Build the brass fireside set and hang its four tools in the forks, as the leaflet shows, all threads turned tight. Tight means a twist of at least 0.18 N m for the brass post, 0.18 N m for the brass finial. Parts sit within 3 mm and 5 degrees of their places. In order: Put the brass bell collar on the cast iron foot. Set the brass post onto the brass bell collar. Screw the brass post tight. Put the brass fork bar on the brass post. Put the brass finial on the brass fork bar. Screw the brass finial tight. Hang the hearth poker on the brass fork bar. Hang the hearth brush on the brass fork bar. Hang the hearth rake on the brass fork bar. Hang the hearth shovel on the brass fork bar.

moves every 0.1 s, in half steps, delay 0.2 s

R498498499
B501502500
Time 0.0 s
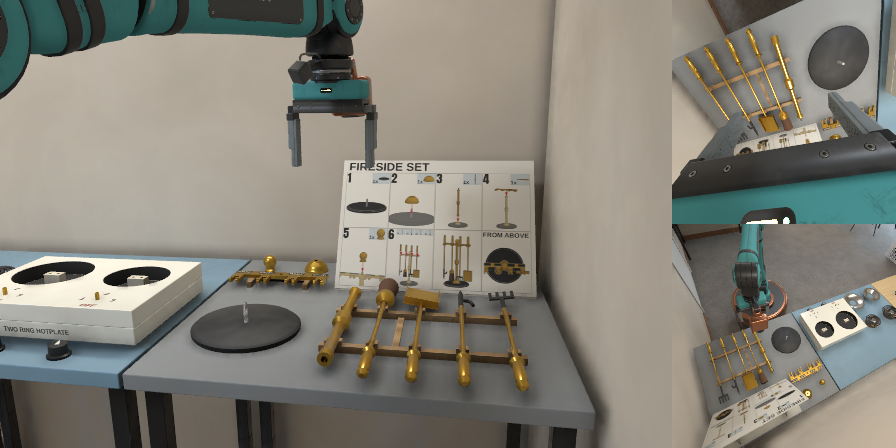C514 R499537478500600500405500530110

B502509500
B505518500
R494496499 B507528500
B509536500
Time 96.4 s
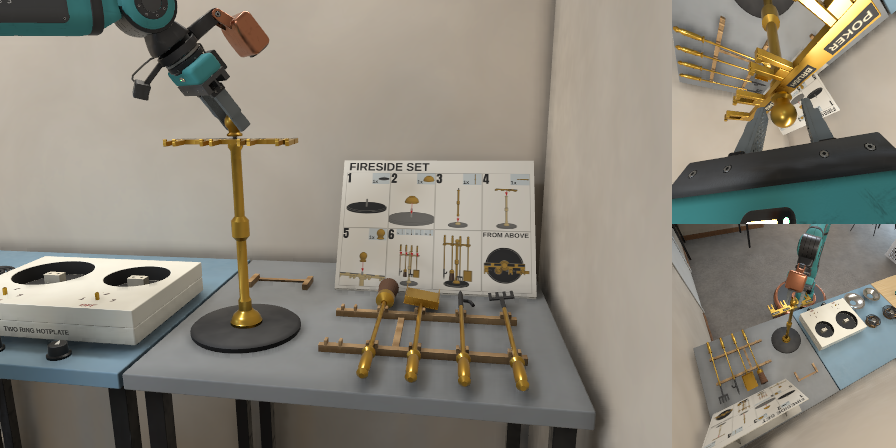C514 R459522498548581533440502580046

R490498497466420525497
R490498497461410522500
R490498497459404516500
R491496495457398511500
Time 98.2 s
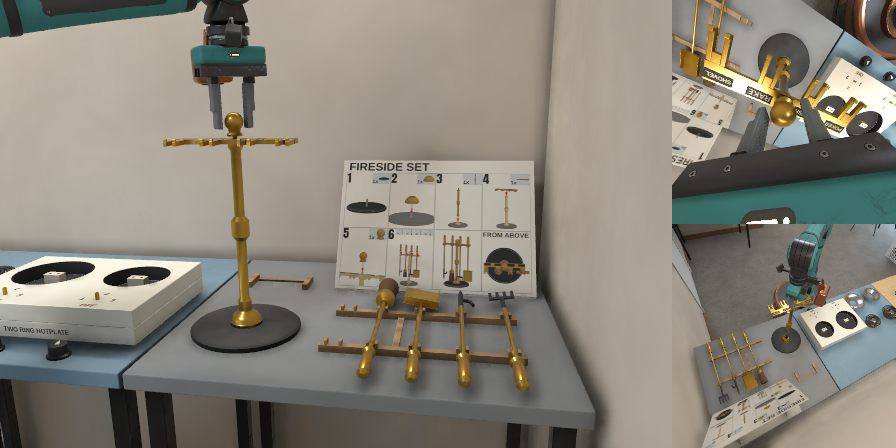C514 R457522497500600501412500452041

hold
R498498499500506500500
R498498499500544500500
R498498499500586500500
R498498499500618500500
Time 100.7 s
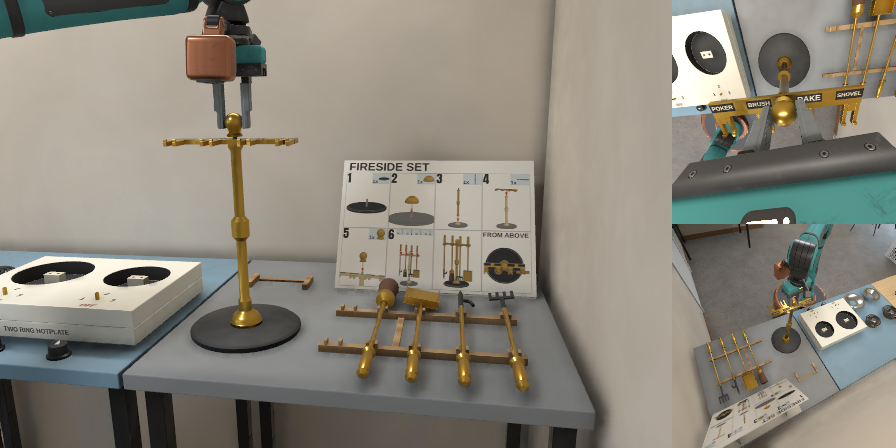C514 R457522497499600500596500473031

R498496499500544500500
hold
hold
hold
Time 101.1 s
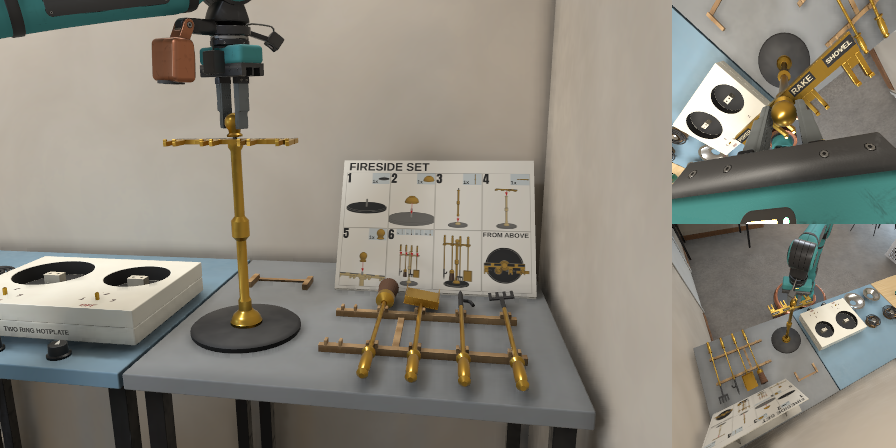C514 R457522497499600500573500431031

R496496498500500500500
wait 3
R498496499501456498511
R498496499501414498500
R498496499500380500500
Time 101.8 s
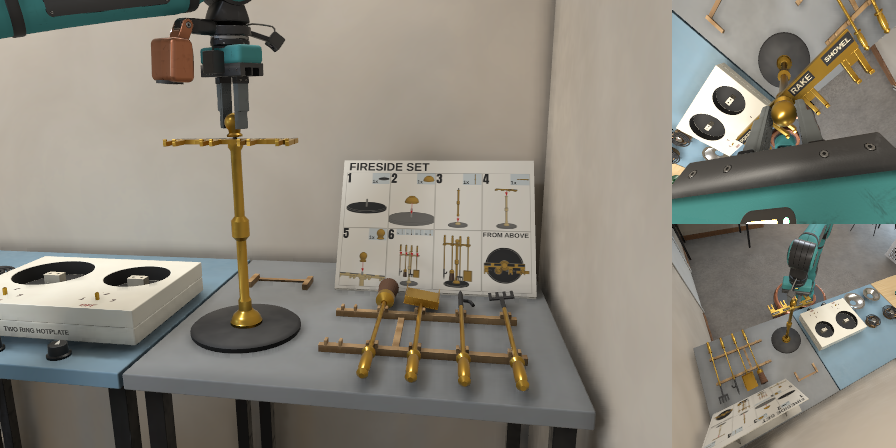C514 R457522497499600500573500431031

R498498499500370500500
R498498499500366500500
R496498498500364500500
R496496498500364500500
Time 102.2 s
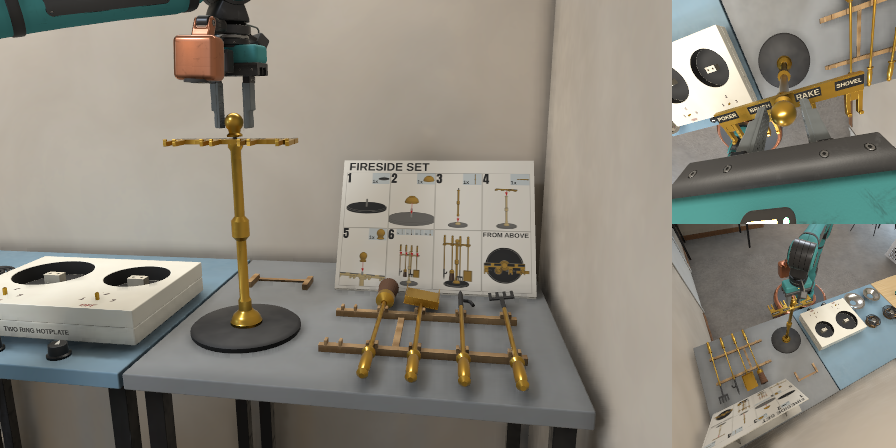C514 R458522497499600499600501495042

R496496498500364500500
R498496499501364498500
R496498498501364498500
R496498498500364500500
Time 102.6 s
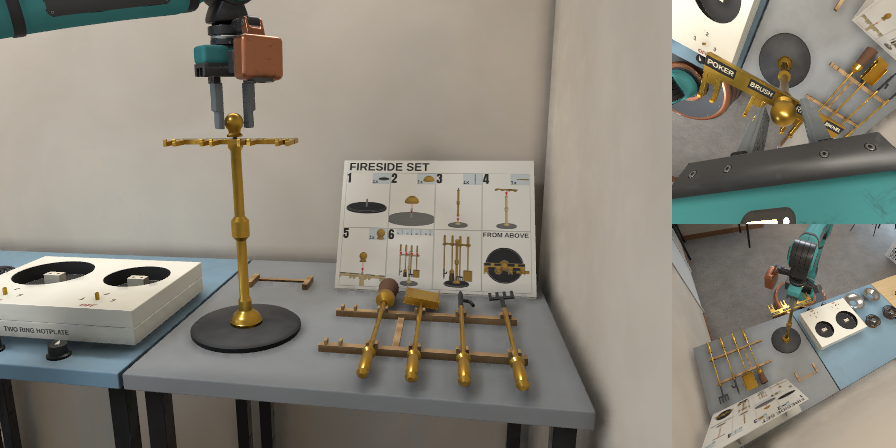C514 R458522497500600499571501571042

R496498498500366500500
R498498499502366501500
R498496499502364501500
R498496499502364501500
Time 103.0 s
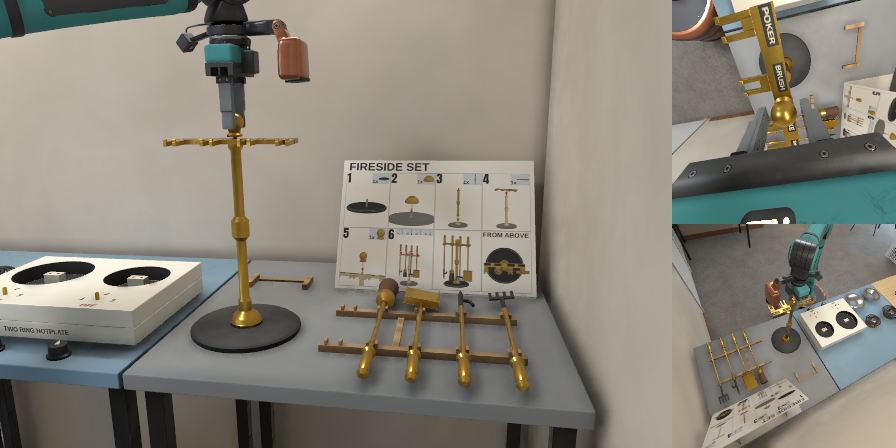C514 R457522497500600499495501600042

R498496499501364498500
R496498498501364498500
R496496498500364500500
R496496498500364500500
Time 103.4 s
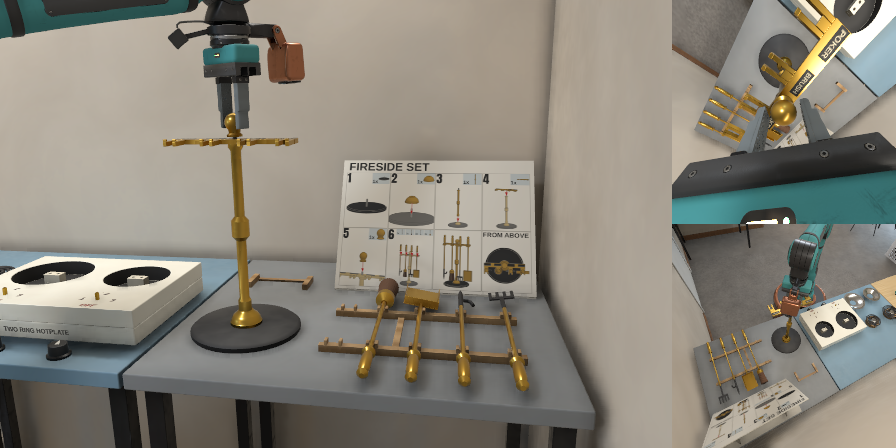C514 R458522497501600500423501564042

R498498499502366501500
R496498498502366501500
R496496498500364500500
R496496498500364500500
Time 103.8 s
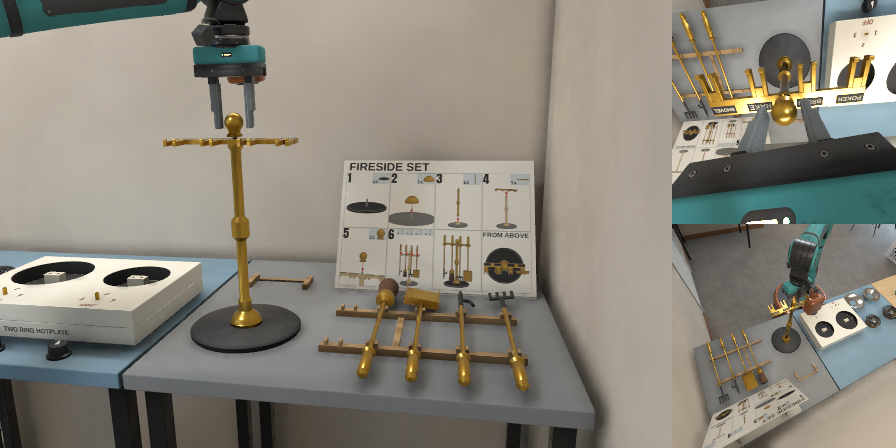C514 R458522497501600501401501486042

R498496499500364500500
R498498499499364502500
R498498499500364500500
R496498498500364500500
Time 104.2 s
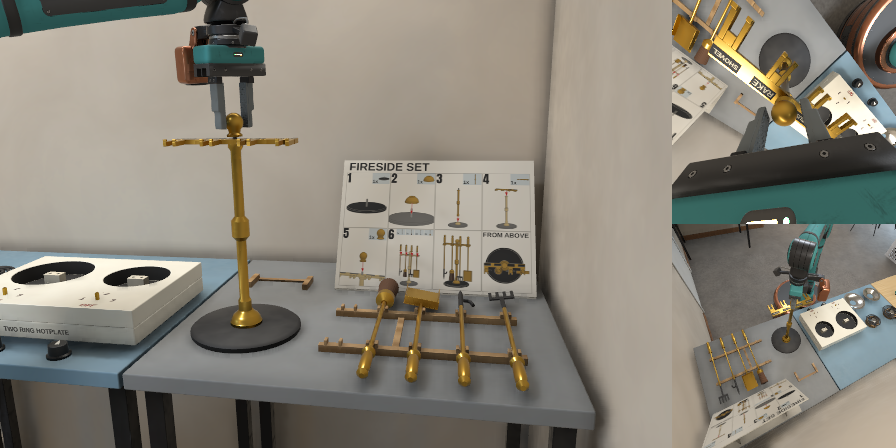C514 R457522497500600501444501417042

R496496498500368500500
R496496498500402500500
R498498499500450500484
R498498499498520499500
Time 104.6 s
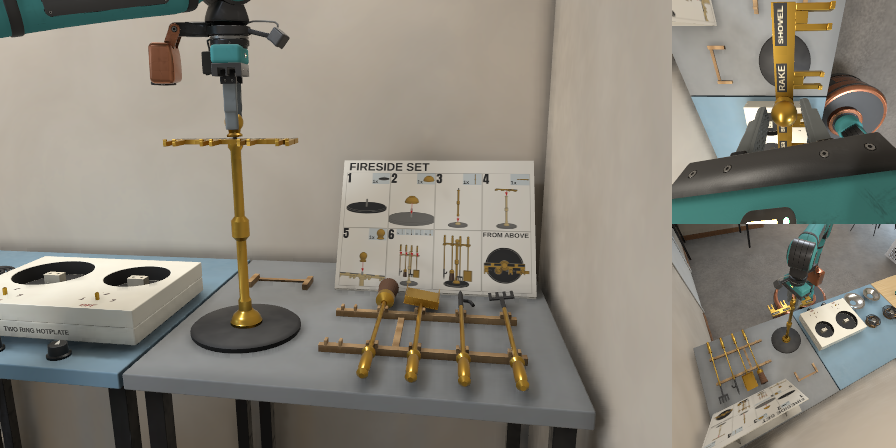C514 R457522497499600501522501403042

R496498498498580499500
R496498498498618499500
R498498499500632500500
R498498499500636500500
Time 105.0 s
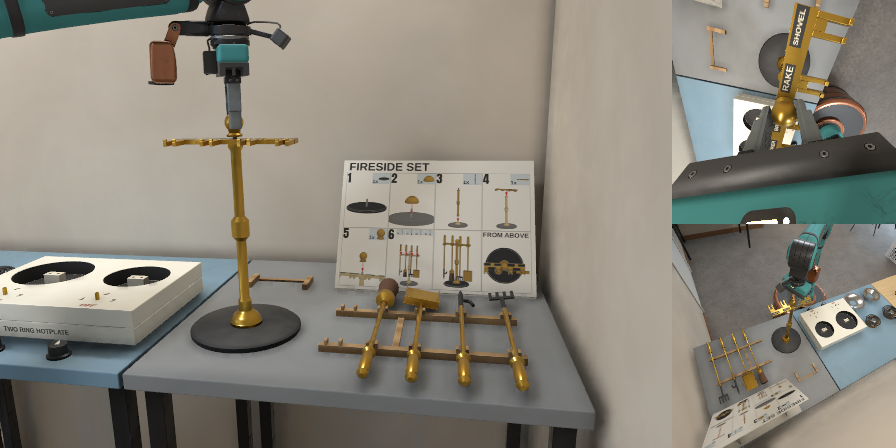C514 R457522497499600500507500400031

R497496501500636500500
R497496501500636500500
R497496501501636498500
R497496501501636498500
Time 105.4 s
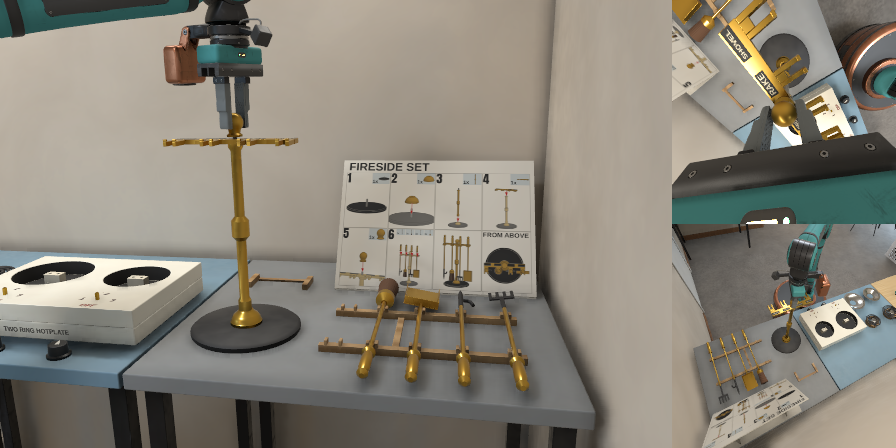C514 R457522497500600500431500427031

R497496501501636498500
R498496499501636498500
R498496499501636498500
R498496499501636498500
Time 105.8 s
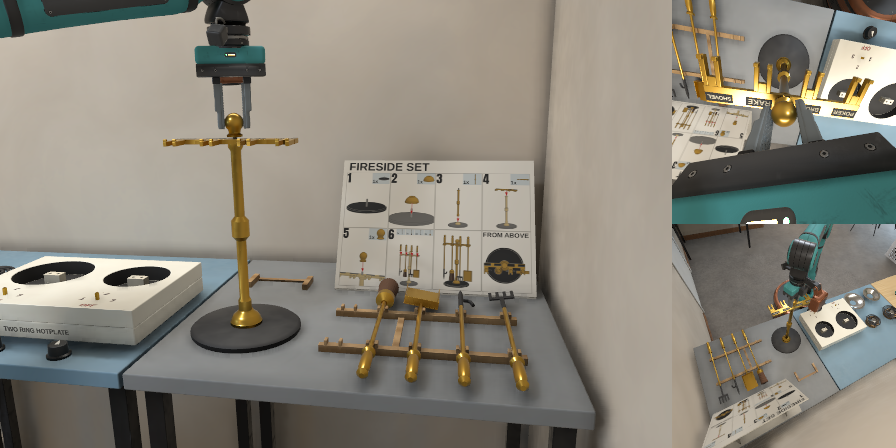C514 R457522497500600500400500502031

R500496500499636497500
R500496500499634497500
R500496500499634497500
R498496499501636498500
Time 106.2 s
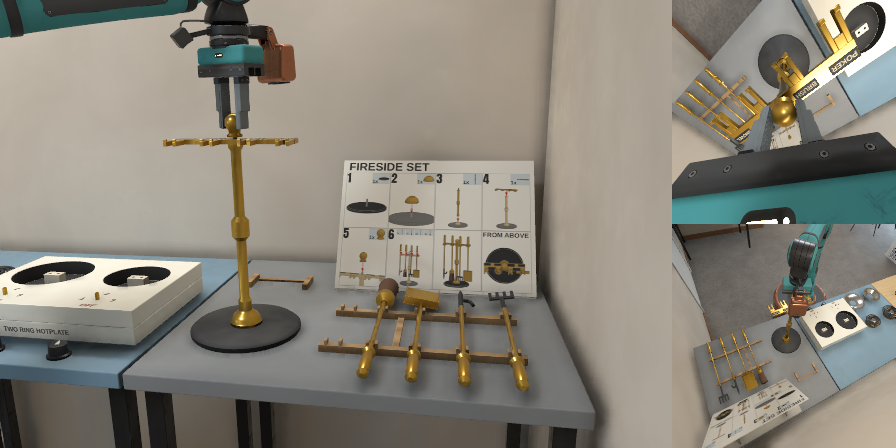C514 R457522497500600500434500575031

R498496499501636498500
R498496499500636500500
R498496499498636499500
R498496499498636499500
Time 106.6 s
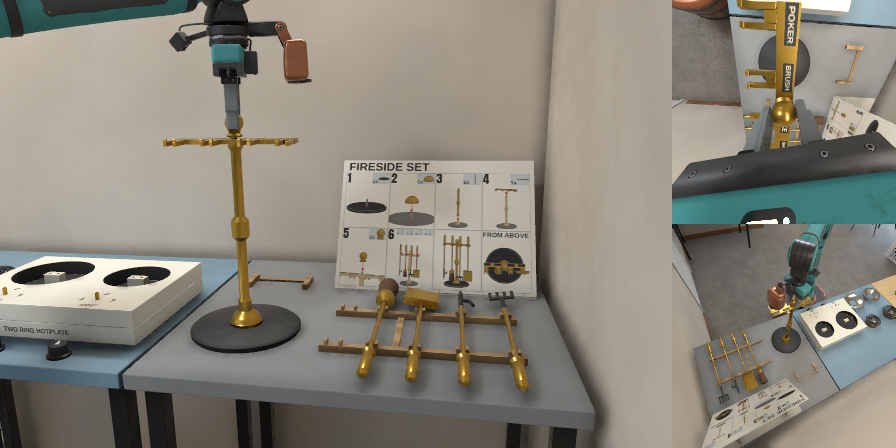C514 R457522497500600500511500599031

R498496499498636499500
R498496499500636500500
R498496499500636500500
R498496499500636500500
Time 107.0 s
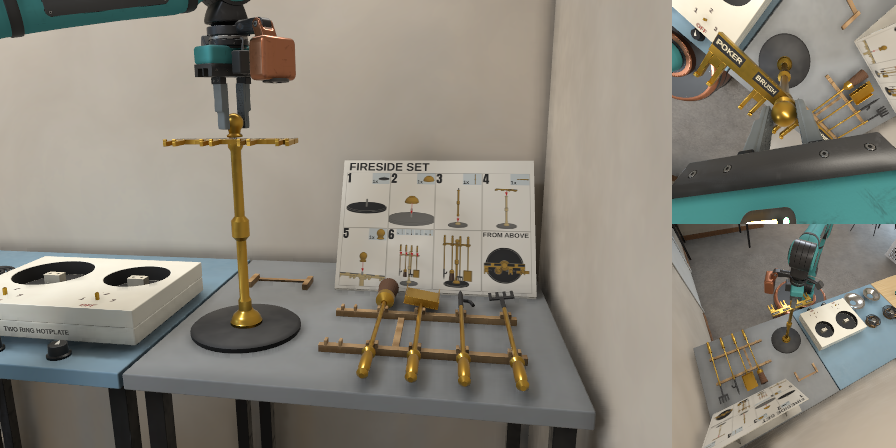C514 R457522497500600499581500558031

R498496499500634500500
R498496499500634500500
R498496499500632500500
R498496499500598500500
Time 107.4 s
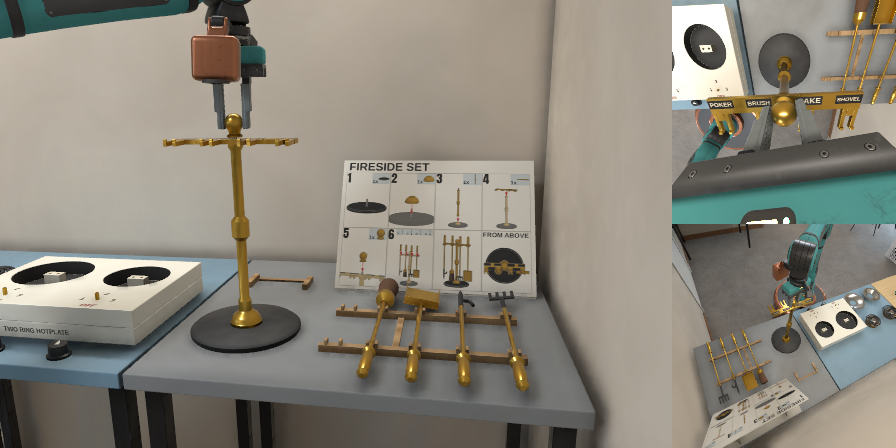C514 R457522497500600500598500479031

R498496499500554500500
hold
hold
hold
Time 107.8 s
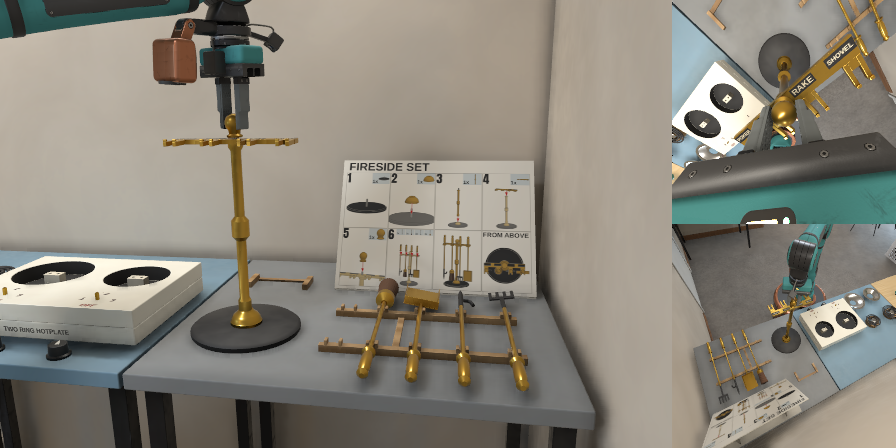C514 R457522497499600500573500432031

R496496498500454500511
R496496498500406500500
R496496498500372500500
R498496499500366500500
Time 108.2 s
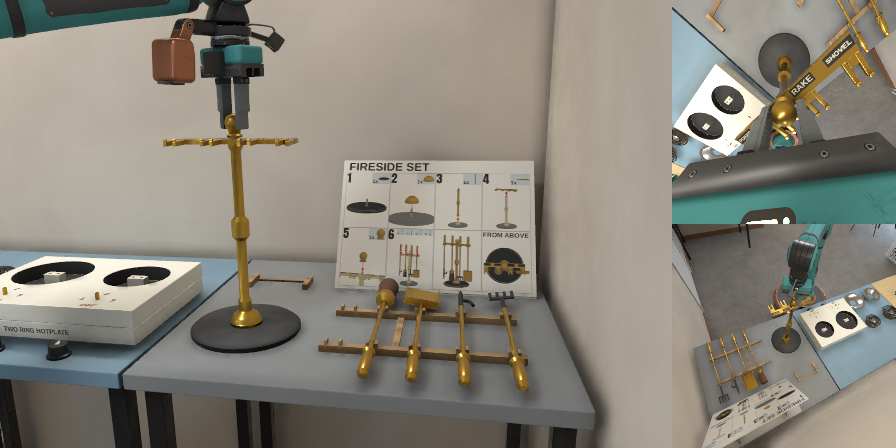C514 R457522497499600500582500442042

R498496499500366500500
R498496499500364500500
R496496498501364498500
R496496498503364499500
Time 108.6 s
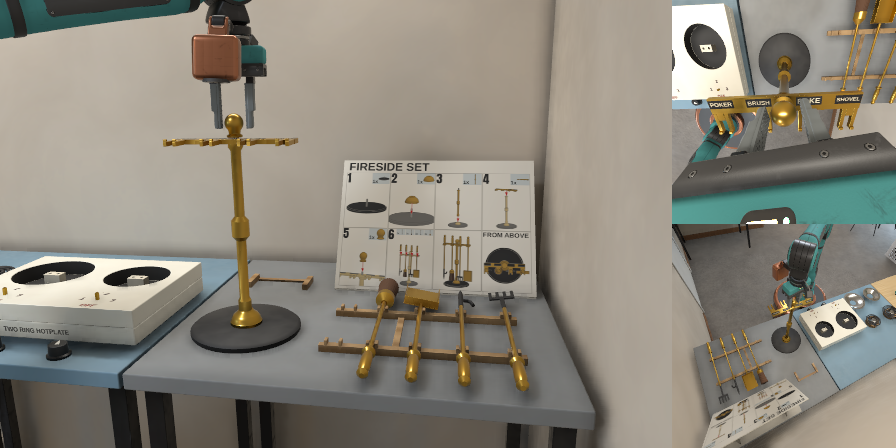C514 R458522497499600499598501520042

R496496498500366500500
R497498496500364500500
R498498499500364500500
R496498498503364499500
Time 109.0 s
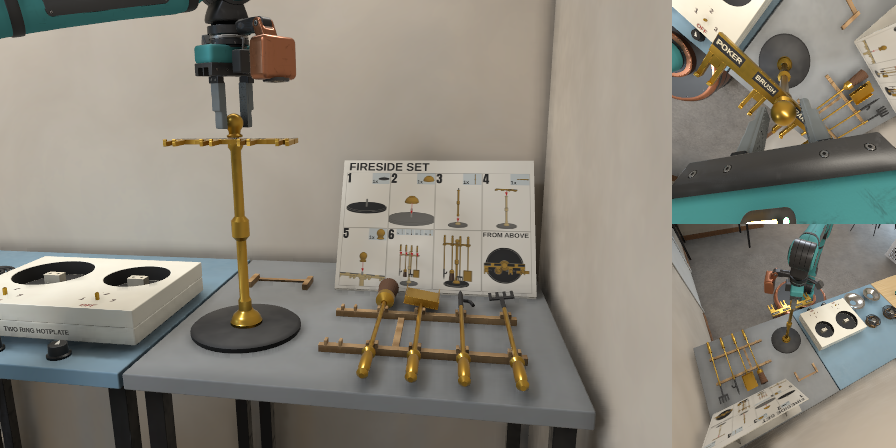C514 R457522497500600499551501586042

R496496498503366499500
R496496498501366498500
R498496499500364500500
R498498499500364500500
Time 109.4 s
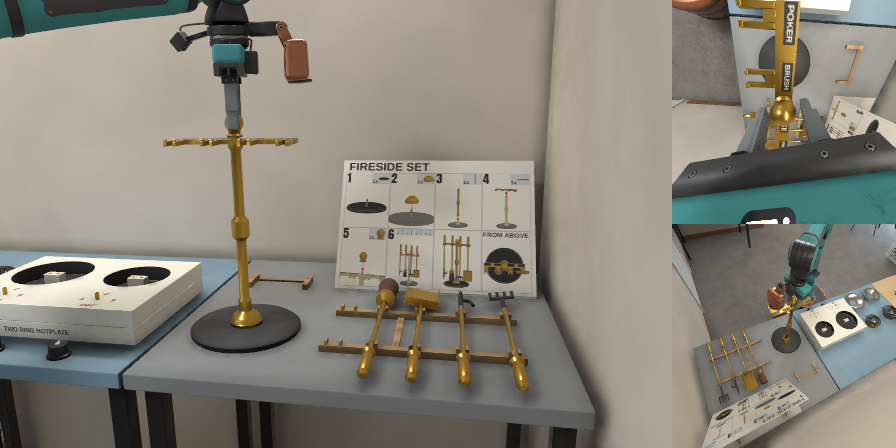C514 R457522497500600500471500596042

R498498499500364500500
R496498498502366501500
R496496498502366501500
R496496498500364500500
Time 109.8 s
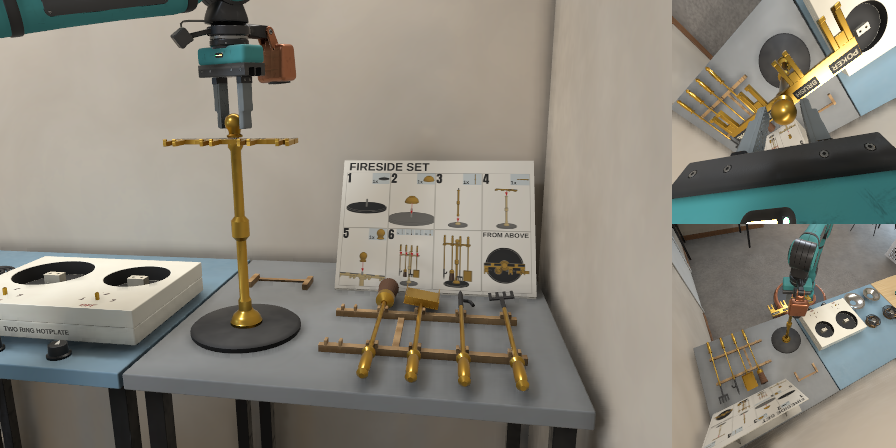C514 R458522497501600500409501542042

R498496499500364500500
R496498498500364500500
R498498499500366500500
R496498498500366500500
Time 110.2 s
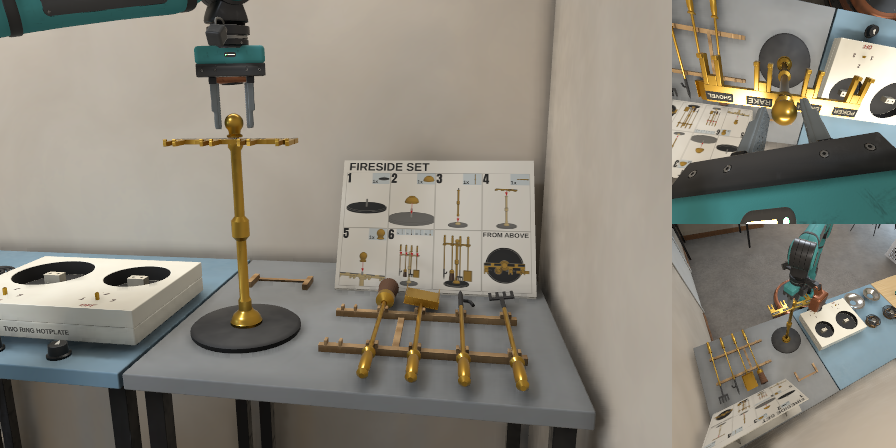C514 R457522497500600500408501462042

R496496498500364500500
R496496498500364500500
R498496499500364500500
R498498499500372500500
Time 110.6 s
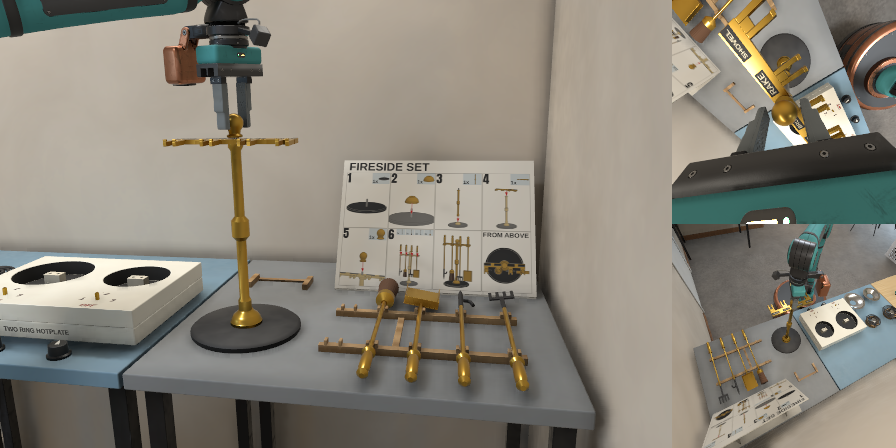C514 R457522497500600501466501406042

R498498499499412502500
R496498498500464500485
R496496498498534499500
R496496498498588499500
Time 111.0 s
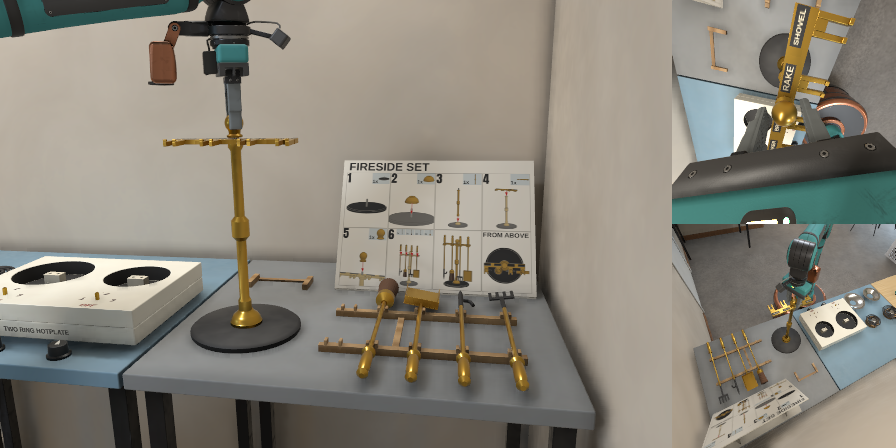C514 R457522497499600501533501406042

R496496498500622500500
R496496498500634500500
R497496501500636500500
R497496501500636500500
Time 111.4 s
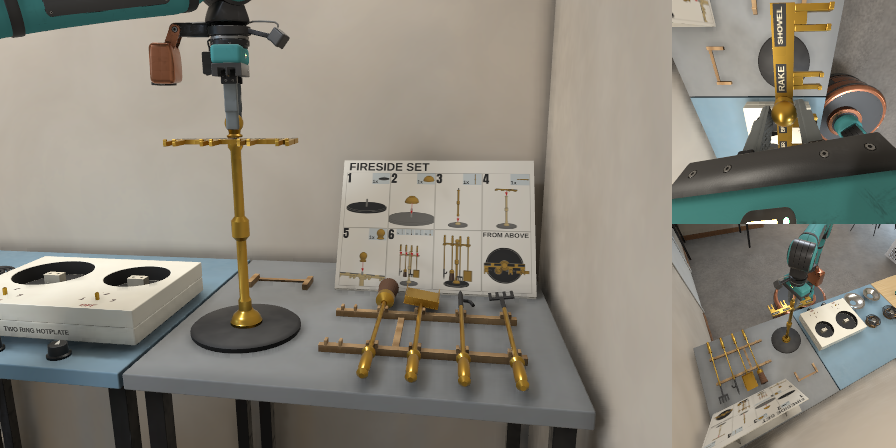C514 R458522497500600500482500402031

R497496501501636498500
R497496501501636498500
R497496501501636498500
R497496501501636498500
